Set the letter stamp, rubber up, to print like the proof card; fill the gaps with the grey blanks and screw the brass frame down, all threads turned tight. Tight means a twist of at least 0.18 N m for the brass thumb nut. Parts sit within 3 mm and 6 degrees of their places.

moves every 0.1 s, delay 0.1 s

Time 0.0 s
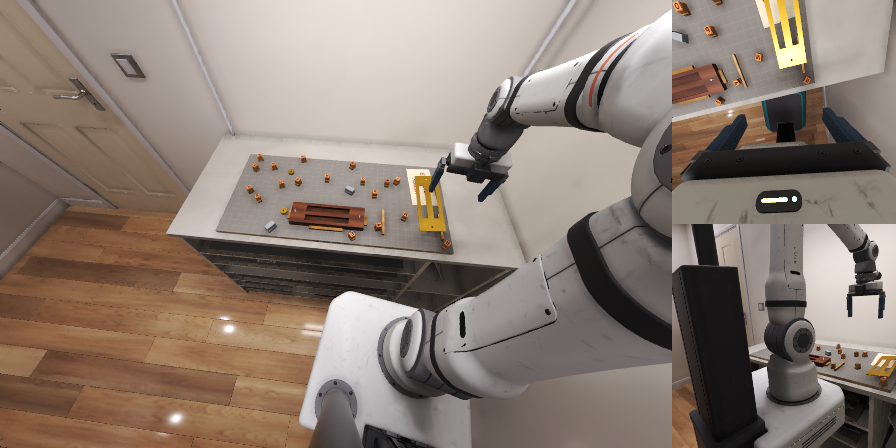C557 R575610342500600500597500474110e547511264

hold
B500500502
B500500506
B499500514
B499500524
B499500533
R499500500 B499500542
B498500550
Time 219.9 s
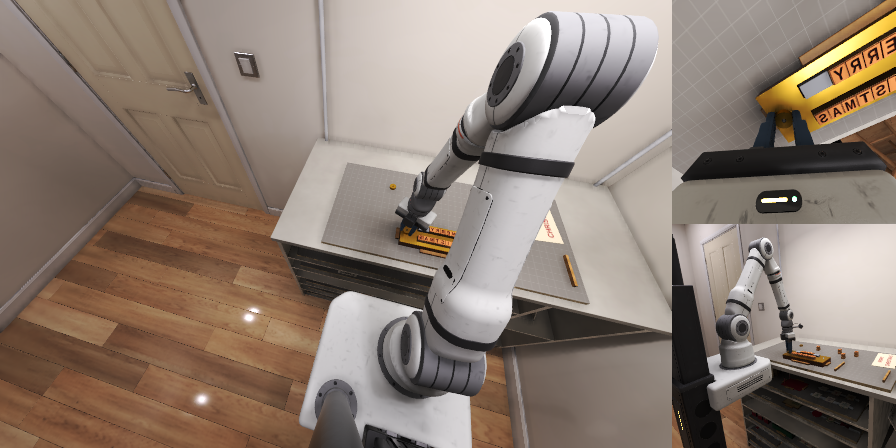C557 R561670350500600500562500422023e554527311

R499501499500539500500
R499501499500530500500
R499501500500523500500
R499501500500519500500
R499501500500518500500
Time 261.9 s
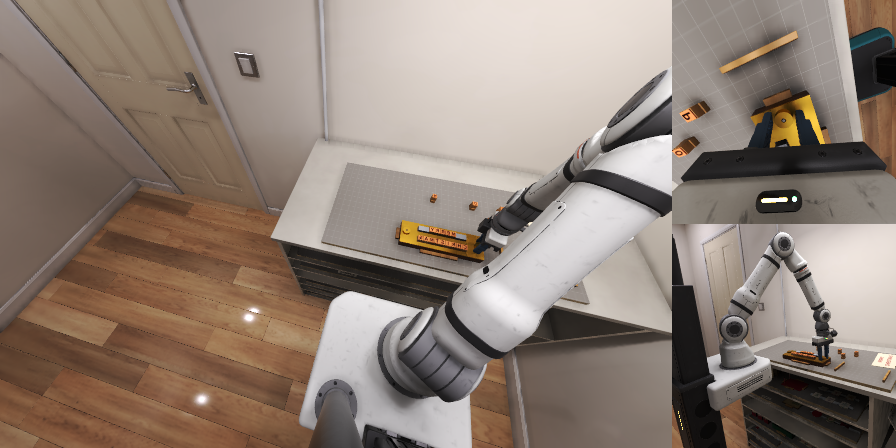C557 R619670335500600500465500406033e586531300

R500500500500442500500
R500500500500442500500
R500500500500442500500
R500500500500442500500
R501500500500442500500
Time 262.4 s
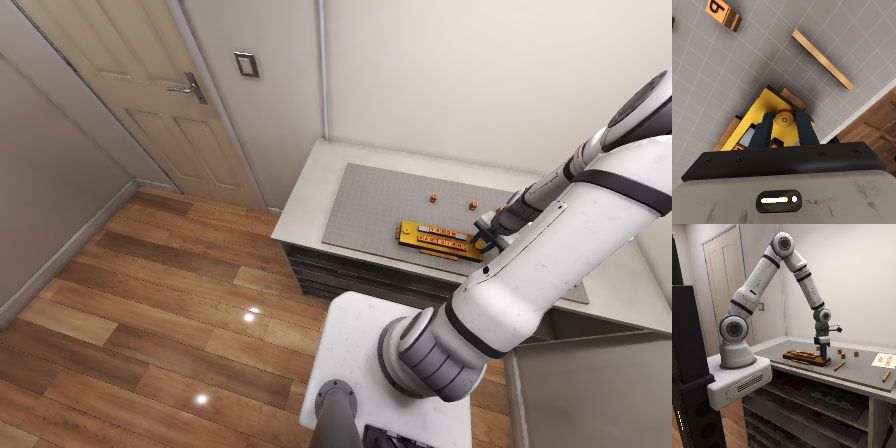C557 R619670335499600500564501423033e586531300

R501500500500442500500
R500500500500442500500
R500500500500443499500
R500500500500443499500
R500500500500442500500
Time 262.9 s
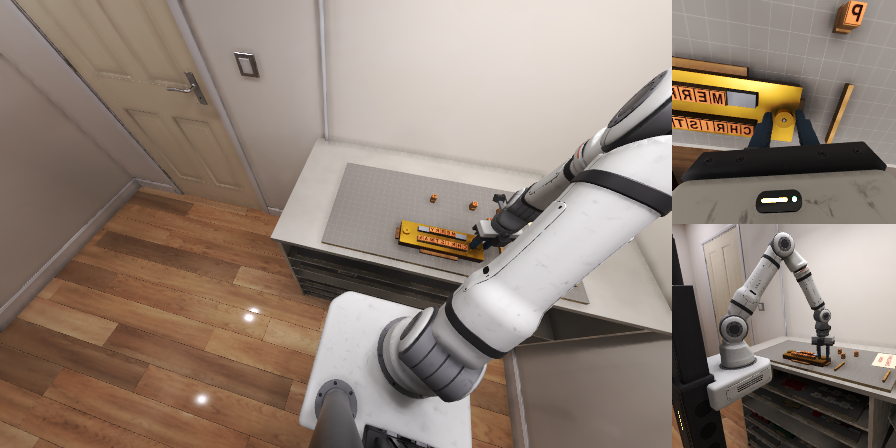C557 R619670335500600500599500517033e586531300

R500500500500442500500
R500500500500444500500
R500500500500451500500
R500500500500461500467
R500500500500477500500
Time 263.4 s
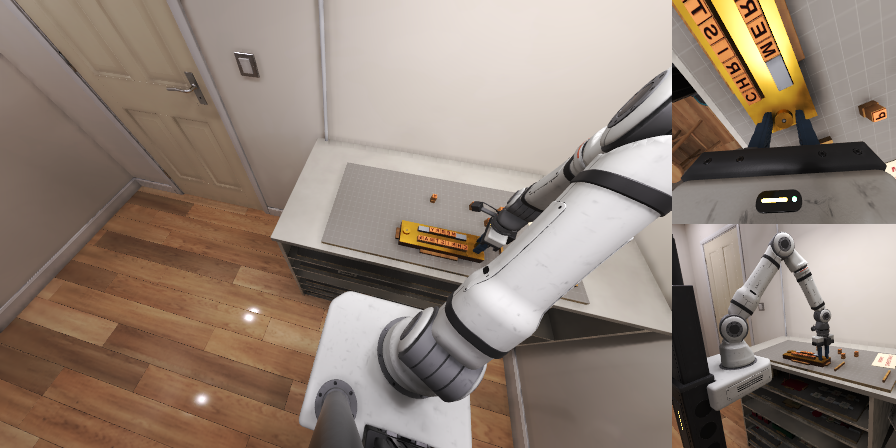C557 R619670335499600500546500589033e586531300

R499500500500494500500
R500500500500513500500
R500500500500529500500
R500500500500541500500
R500500499500548500500
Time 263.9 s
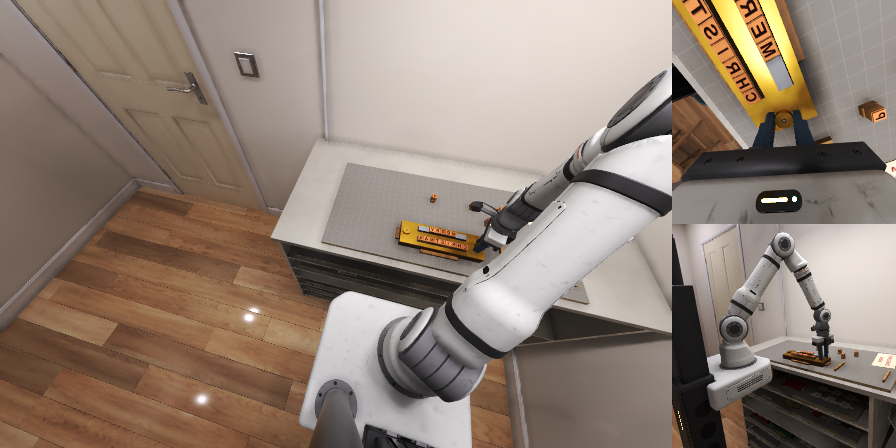C557 R619670335500600500570500572025e586531300

R500500499500551500500
R500500499500552500500
R500500499500552500500
R500500499500552500500
R500500499500552500500
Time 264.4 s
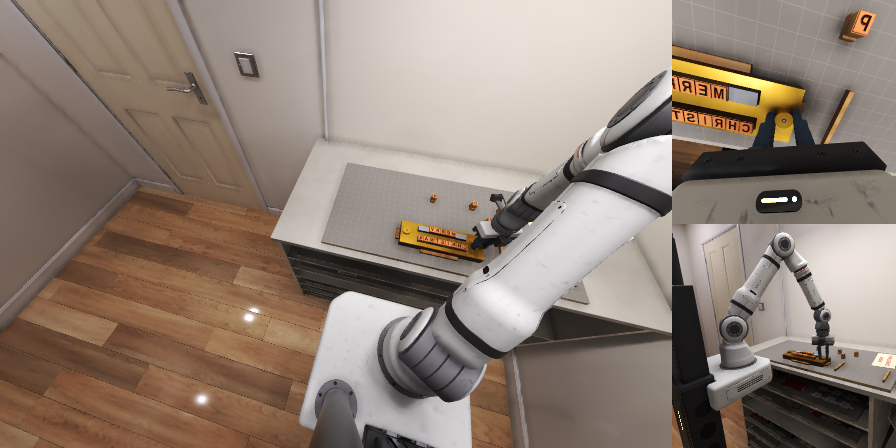C557 R619670335500600500599500487025e586531300

R499500499500552500500
R499500500500552500500
R499500500500551500500
R499500500500545500500
R499500500500538500500
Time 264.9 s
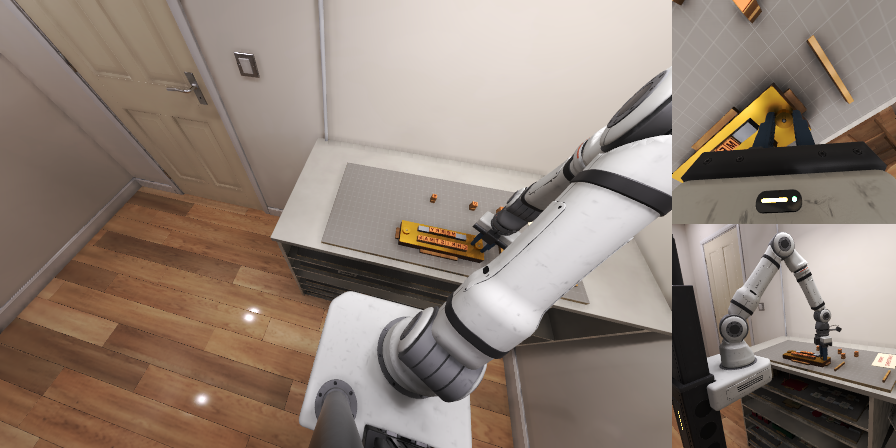C557 R619670335500600500551500414025e586531300

R499500500500529500500
R499500500500521500500
R499500500500517500500
R499500500500517500500
R499500500500517500500
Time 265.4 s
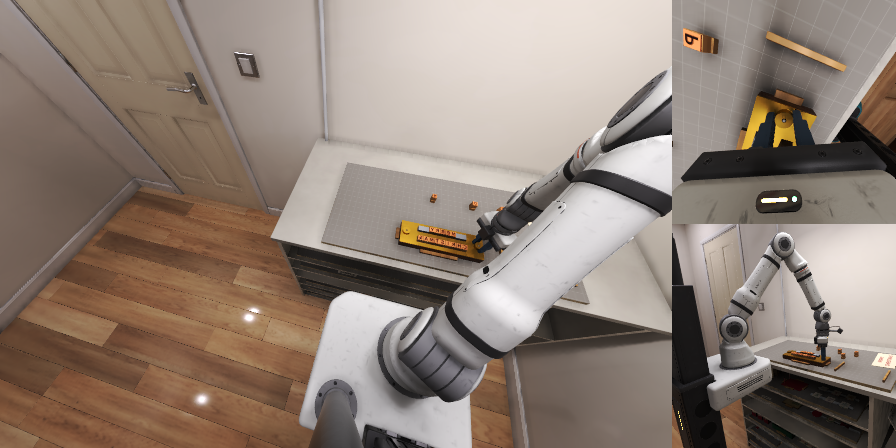C557 R619670335500600500512500401025e586531300

R499500500500517500500
R499500500500516500500
R499500500500516500500
R499500500500517500500
R499500500500517500500
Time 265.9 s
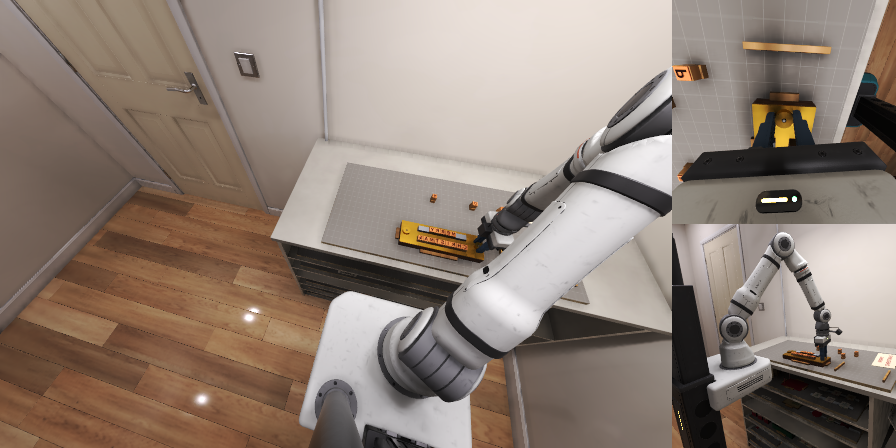C557 R619670335500600500482500402025e586531300

R499500500500516500500
R499500500500516500500
R499500500500517500500
R499500500500517500500
R499500500500517500500
